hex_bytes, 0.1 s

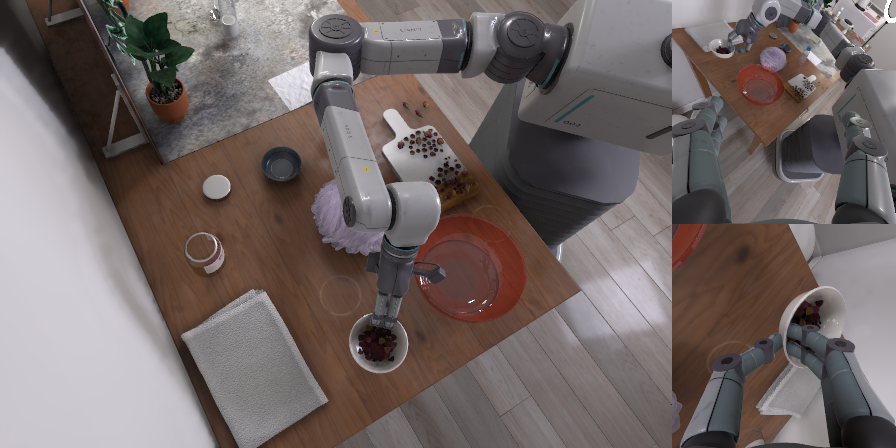R 137 840 203, -7 87 -49, -14 -49 -86, 0, tips 0 -7 144, 12 8 146, -12 8 146. L 613 549 215, -73 55 41, 29 -30 91, 126, tips 0 75 145, 12 -74 147, -12 -74 147. Camera 950, 6 91 41, 100 -6 0

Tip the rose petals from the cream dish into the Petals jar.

800800800800800800FFF800800800800800800800800800800800800800800800000800800800800800800800800800
